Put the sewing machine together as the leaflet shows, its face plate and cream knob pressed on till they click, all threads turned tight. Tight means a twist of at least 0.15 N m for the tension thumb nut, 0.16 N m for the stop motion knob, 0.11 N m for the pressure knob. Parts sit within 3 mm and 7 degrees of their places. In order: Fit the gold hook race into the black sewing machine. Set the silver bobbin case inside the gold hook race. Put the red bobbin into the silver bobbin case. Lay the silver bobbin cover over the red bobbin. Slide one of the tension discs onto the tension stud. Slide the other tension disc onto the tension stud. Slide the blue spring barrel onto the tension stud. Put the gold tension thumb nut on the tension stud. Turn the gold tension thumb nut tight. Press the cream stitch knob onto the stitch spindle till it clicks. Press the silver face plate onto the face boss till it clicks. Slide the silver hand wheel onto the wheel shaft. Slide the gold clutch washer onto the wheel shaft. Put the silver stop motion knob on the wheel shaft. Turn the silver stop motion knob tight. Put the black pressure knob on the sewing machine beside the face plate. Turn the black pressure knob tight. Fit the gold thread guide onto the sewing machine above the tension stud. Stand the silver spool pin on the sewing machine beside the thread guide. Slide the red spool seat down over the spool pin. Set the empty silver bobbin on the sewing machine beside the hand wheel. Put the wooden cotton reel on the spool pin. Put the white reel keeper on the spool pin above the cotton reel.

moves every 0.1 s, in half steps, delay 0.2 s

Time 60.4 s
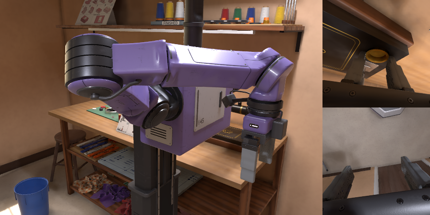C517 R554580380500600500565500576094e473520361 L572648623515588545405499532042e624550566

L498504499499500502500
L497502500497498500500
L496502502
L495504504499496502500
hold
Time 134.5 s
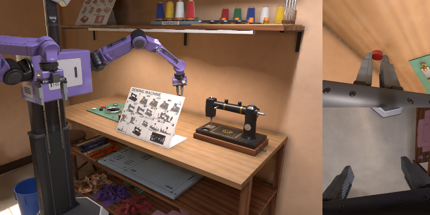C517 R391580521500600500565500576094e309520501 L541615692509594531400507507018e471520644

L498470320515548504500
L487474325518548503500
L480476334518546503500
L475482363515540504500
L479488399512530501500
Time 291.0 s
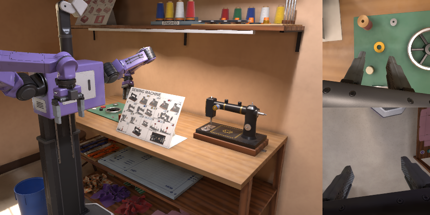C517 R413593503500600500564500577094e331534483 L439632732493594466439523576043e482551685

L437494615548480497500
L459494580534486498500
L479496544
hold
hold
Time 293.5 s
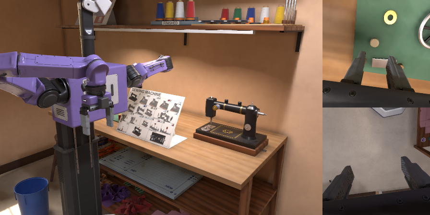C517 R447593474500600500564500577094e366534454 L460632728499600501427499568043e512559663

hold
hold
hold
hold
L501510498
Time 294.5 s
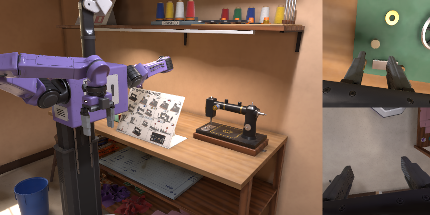C517 R447593474500600500564500577094e366534454 L461637728499600500426499567043e511561664

L502586497501494498500
L501574498500494500500
L500554500
L500538500
hold
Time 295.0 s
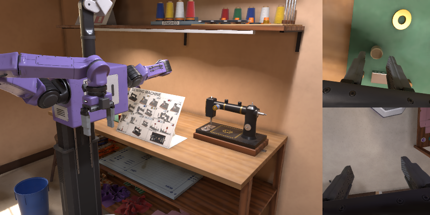C517 R447593474500600500564500577094e366534454 L461653728500600500423500564043e509566666

hold
L500504500
hold
hold
hold
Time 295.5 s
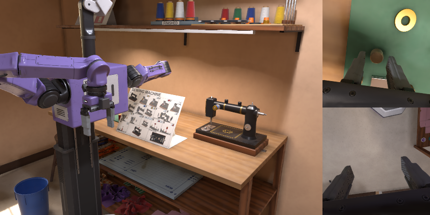C517 R447593474500600500564500577094e366534454 L461656728500600500423500563043e508567667

L500504500
L500508500
L500516500
L499522502
L499524502
L500520500500500497500
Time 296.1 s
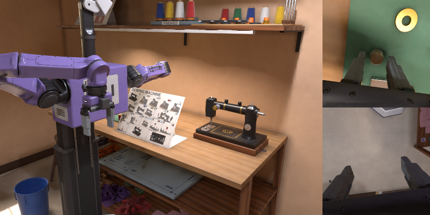C517 R447593474500600500564500577094e366534454 L461658728500600500423500563043e508568667

L500514500
hold
L500502500500500500500
L500500500500500500460
L500498500500500500460
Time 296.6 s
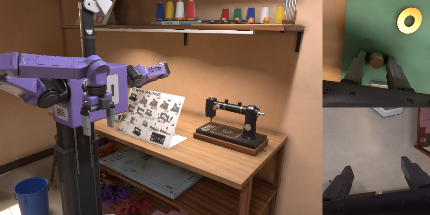C517 R447593474500600500564500577094e366534454 L461661728501600500423501563043e507570668

L500500500500500500473
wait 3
L500492500
L500482500
L501462498
L505446494497504500500
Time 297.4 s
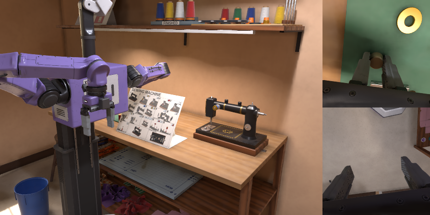C517 R447593474500600500564500577094e366534454 L461660728501600500423500563027e507569668

L520438477489512501500
L540440458476522502500
L567452433462534504500
L586464414449544504500
L596468405444552505500
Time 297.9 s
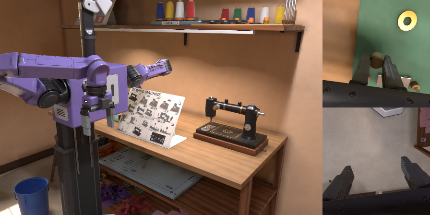C517 R447593474500600500564500577094e366534454 L466650723499600491429506570027e511563664

L596464405441558505500e520450470
L592458409444562505500
L589454417446564504500
L583450425451566505500
L580448432454566505500
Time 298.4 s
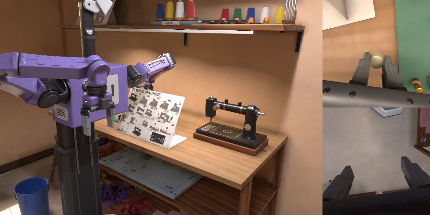C517 R447593474500600500564500577094e366534454 L484643705486590458458533585027e515553658

L576446440456568504500
L575444449458570506500
L570444458461572505500
L568444464462574506500
L569444472465574506500
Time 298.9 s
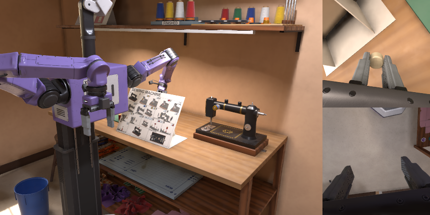C517 R447593474500600500564500577094e366534454 L500631693457573447499559581027e518547652

L570444478470576507500
L572446485473576509500
L573448488476578509500
L576450493477578510500
L579452495480578510500
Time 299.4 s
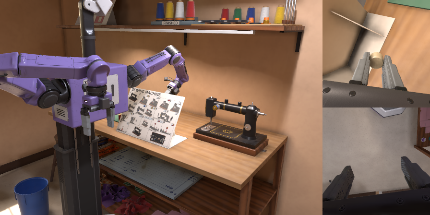C517 R447593474500600500564500577094e366534454 L512622689432561460530573562027e521543646

L586454496484580511500
L592456495487580510500e524494445
L597458491490580510500
L603458488493580510500
L609460483496582509500
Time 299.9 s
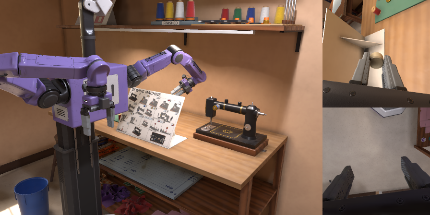C517 R448593474500600500564500577094e366534454 L531612688415553500550582528027e525542638

L614460476497582510500
L620460468500580510500
L622460460503580510500
L627460446507580508500
L628460435510580507500
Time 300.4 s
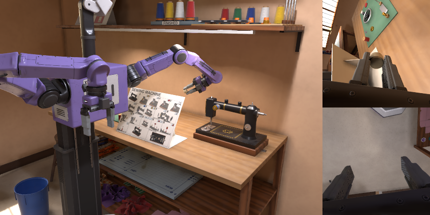C517 R447593474500600500564500577094e366534454 L551605684422548540552585501027e529540625

L630460419512580507500
L630458406512580507500
L628458389515580507500
L623458375516578505500
L614458361518576503500
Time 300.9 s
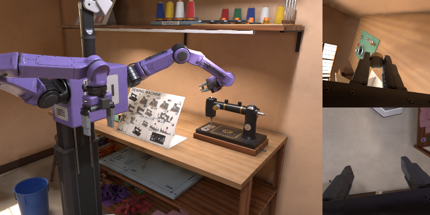C517 R448593474500600500564500577094e366533454 L579596666456538581541589480027e530537608

L607460350519574502500
L594462341520572500500
L582464334520568500500e467486412
L569464328521564499500e463488416
L559466324520562497500
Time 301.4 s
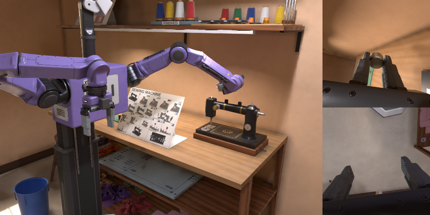C517 R448593473500600500564500577094e366533454 L598589636500526597529592475027e525534589

L548468322521560496500
L536470318521558496500
L521474315521556496500
L509476310519554495500
L502478313520552493500
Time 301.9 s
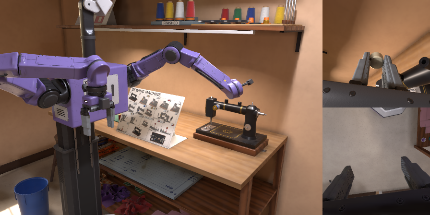C517 R448593474500600500564500577094e366533454 L606583604535514593522595478027e517533573

L499478320520548493500
L499482350516540495500
L499486386511530496500
L500494432507518498500
hold
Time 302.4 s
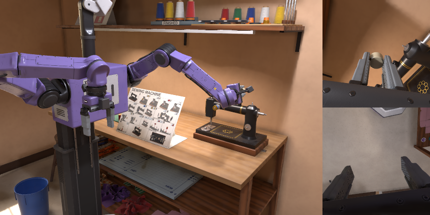C517 R447593473500600500564500577094e366533454 L606579572562501579520597483027e508535561

hold
hold
L500498500
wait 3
L502516504
L504538508
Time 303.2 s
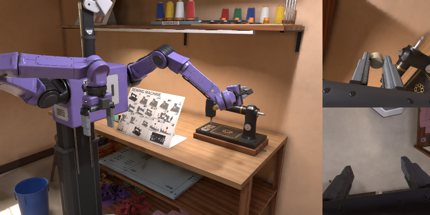C517 R447593473500600500564500577094e366534454 L606579568565500576520597484027e507536559

L509574514e526540499
L515606519
L520630523
L522644524
L521648526
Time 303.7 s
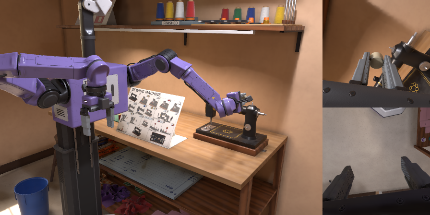C517 R447593474500600500564500577094e366534454 L609595570564500577520597484027e511545559

L519650527
L519648527
L521642531
L526618535
L529588538
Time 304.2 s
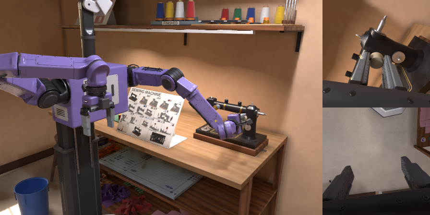C517 R447593473500600500564500577094e366534454 L612621575564500577520597484027e518568560

L527552533
L522526524
L513508515
hold
hold
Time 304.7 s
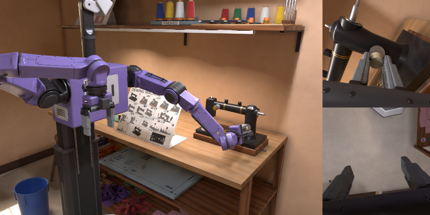C517 R448593474500600500564500577094e366534454 L617633581565500576520597484027e521581566

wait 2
L502500501498498499500
L503500502
L505502506
L505502506
L507502508
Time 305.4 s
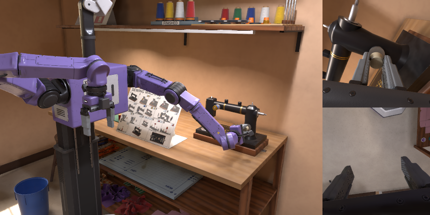C517 R447593474500600500564500577094e366534454 L618633581564500577520596483027e522582567

L507500508
L507500508
L507498508
L507498508
L508498509
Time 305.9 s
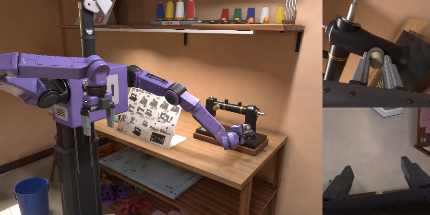C517 R447593474500600500564500577094e366534454 L619633583564500577520596483027e522582568

L507500508
hold
hold
hold
hold
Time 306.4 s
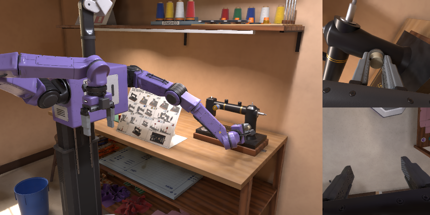C517 R447593474500600500564500577094e366534454 L620633584564500577520596483027e523583569

L502500504
L505500506
L507500510
L512498514
L515500517
L517500521
L520500523
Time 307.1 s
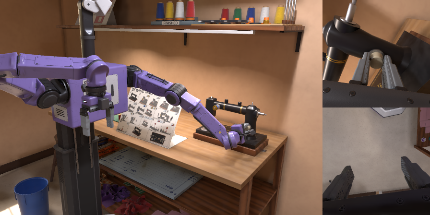C517 R447593473500600500564500577094e366534454 L620633584564500577520596483027e523584569

L522500527
hold
R508498506 L522500527
L522500527
hold
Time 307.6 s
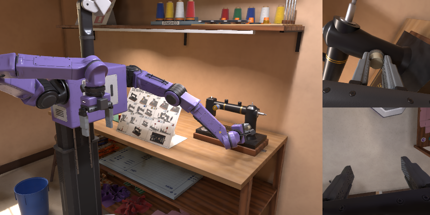C517 R446593473500600500564500577094e366534454 L621633585564500577520596483027e523584569

hold
hold
hold
L519500527
L522500527
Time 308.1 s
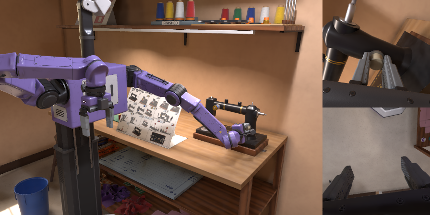C517 R447593473500600500564500577094e366533454 L621633585564500577520596483027e523584570

L524500531
R505498506 L526500532
L526500535
L526500535
hold
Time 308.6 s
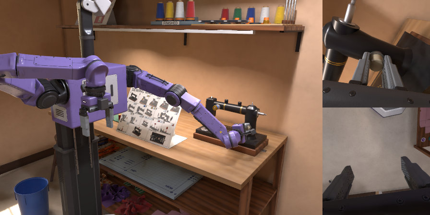C517 R447593473500600500564499577094e366533454 L622633586564500577520597483027e524585571

hold
hold
L512500517
L503498502500498500514
R507498508 L500498500
hold
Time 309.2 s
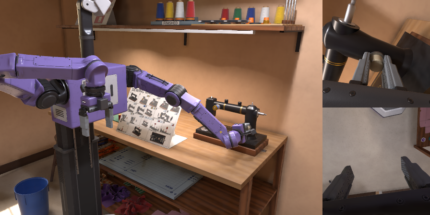C517 R447593473500600500564500577094e366533454 L622632586564500577520597483033e524585570

hold
R498500499 L500502500
L492504491
L482502481
L474502472
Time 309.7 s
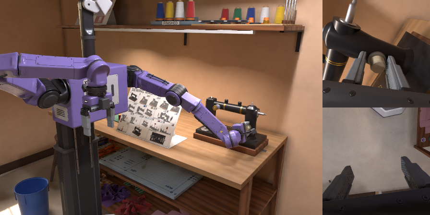C517 R448593473500600500564500577094e366534454 L622633586563500577520596483040e523585570

L470498470
L477500477
R500500500
R503500502 L496500499
L499500504500500500473
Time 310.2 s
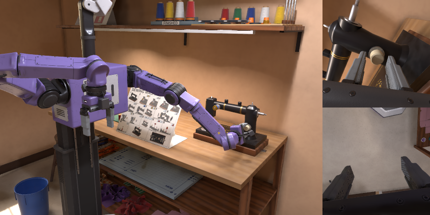C517 R447593473500600500564500577094e366534454 L617633580564500577520596483040e521582566

R502500501
hold
hold
L500500500
hold
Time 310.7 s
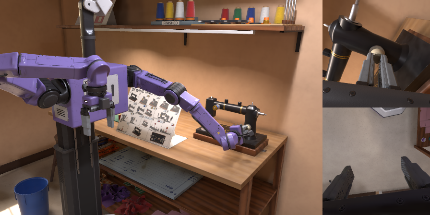C517 R447593473500600500564500577094e366533454 L617633581564500577520596483013e521582566

hold
hold
L502500504
L505500506
L508500509
L510500510
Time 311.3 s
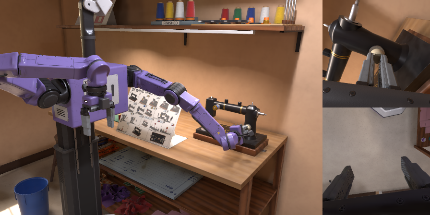C517 R447593474500600500564500577094e366533454 L617633581564500577520596483013e521582566

L510500510
L509500512
L512500514
L514500518
L517500521
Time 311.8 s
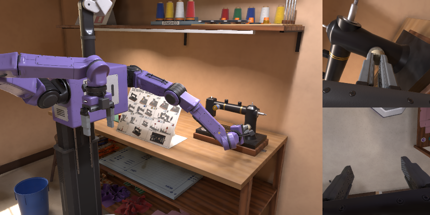C517 R447593473500600500564500577094e366534454 L618633582564500577520596483013e522583567

L520500523
L522500527
L524500531
R508498506
L524500531
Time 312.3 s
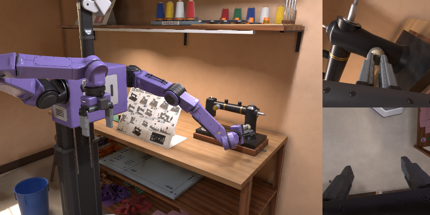C517 R446593473501600500564500577094e366534454 L618633582564500577520596483013e522583568

R510498507
hold
hold
hold
L519500525
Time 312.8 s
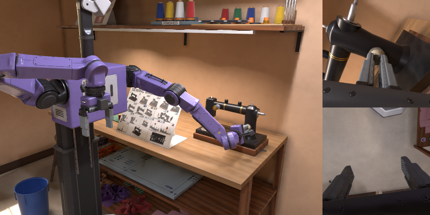C517 R447593473501600500564499577094e366533454 L618633582564501577520596483013e522583568

L514500518
R507498508 L506500509
L500500500500502500500
L494500495
L490500490500500500527
R497500500 L489500489
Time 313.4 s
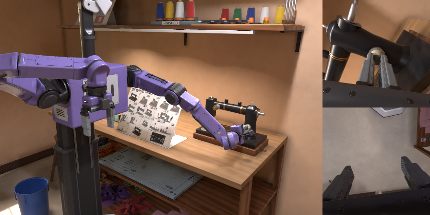C517 R448593474500600500564500577094e366533454 L618633582564500577520596483013e522582567

R496500499 L491500488500500500500
L495500491
L499500494
L503500502
L508500509
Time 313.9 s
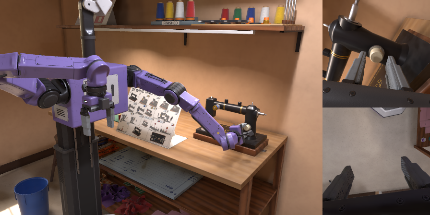C517 R447593473500600500564500577094e366534454 L617633580564500577520597483040e521581566

L514500518
R502500501 L516500525
L516500522
L514500518
hold
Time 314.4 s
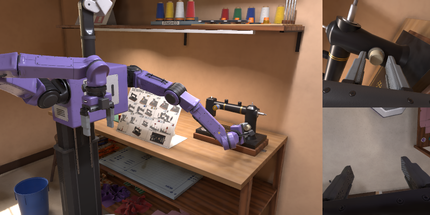C517 R447593474500600500564500577094e366534454 L619633584564500577520597483040e522582567

L505500506
hold
hold
hold
L500500500500500500460
hold
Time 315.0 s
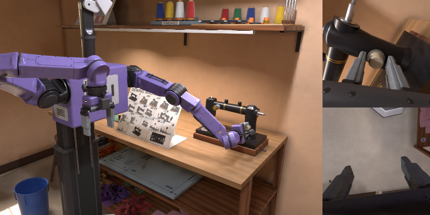C517 R447593474500600500564500577094e366533454 L620633585564500577520597483040e523583568

hold
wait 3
L497500498
hold
L495500496
hold
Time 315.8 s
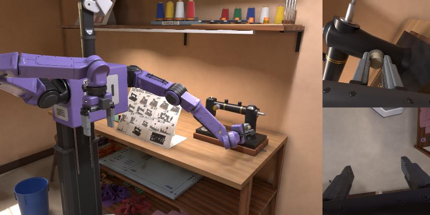C517 R448593474500600500564500577094e366533454 L620633585564500577520597483026e523583568

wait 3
L498500499500500500514
hold
L493500492e503498502
L484498485500498500505
L460492470502498497500
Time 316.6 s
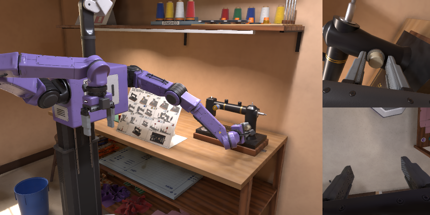C517 R447593474500600500564500577094e366533454 L620633584564500577520597483040e523583568

L432482458506494492508
L400456463510486487500
L378428482511474486500
L375398525506460489500
L381376563500446497500
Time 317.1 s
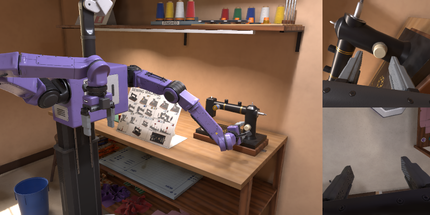C517 R447593473500600500564500577094e366533454 L607628578560495580525596488053e518574561

L391362590493436502500
L394358603488432506500
L395356604485430506500
L395356604484428508500
L395356601484428508500
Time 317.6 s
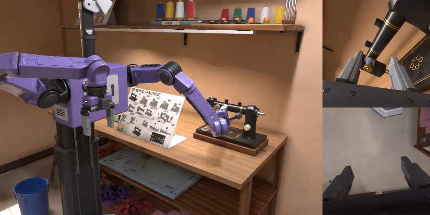C517 R448593474500600500564500577094e366533454 L588606591531497595528596494053e513547560

L395358601483428509500
L396364599482430507500
L400376597482432504500
L409418589482434491500
L418464581483436477500
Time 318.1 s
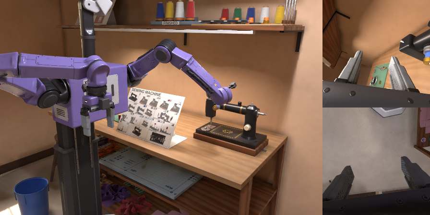C517 R447593474500600500564500577094e366533454 L568579611485508599526597496053e507525569

L431516570486438462500
L440552562491438453500
L446572554497438448500e529510522
L448578548501438446500
L451576541506438446500
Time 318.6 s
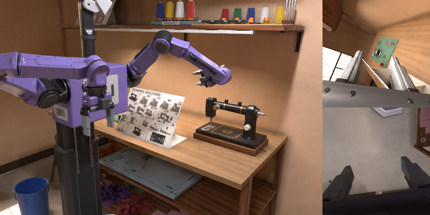C517 R447593474500600500564500577094e366533454 L553576625450525583545589501053e508522574

L454574538509436449500
L456572532511436453500
L460570530512436454500
L462568526516434457500
L466564524518432456500
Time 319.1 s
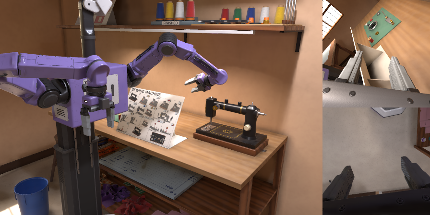C517 R447593474500600500564500577094e366533454 L544591633431542559567569529053e514525578

L467562523520430460500
L470558522524430463500
L473556522524430465500
L476554522527430468500
L479552521528430471500e525520527
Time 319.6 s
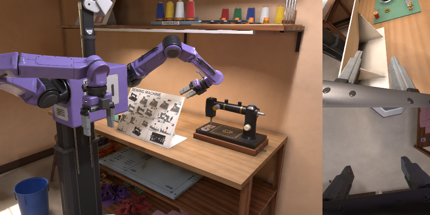C517 R447593474500600500564500577094e366533454 L537604638424558529558541570053e519528583

L480550523528428473500e525522527
L485548523529428475500
L486546525530428478500
L489544527530428478500
L490542530530428480500
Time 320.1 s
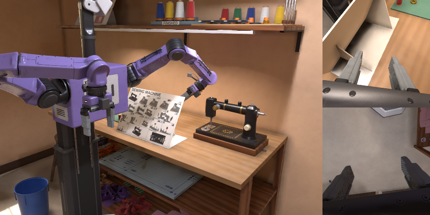C517 R447593474500600500564500577094e366533454 L533613642427568507527519594053e524532589

L490540533532428482500
L492540534531428483500e516516535
L492536537531428486500e516516535
L494536538531426486500e516518535
L494532541530426488500
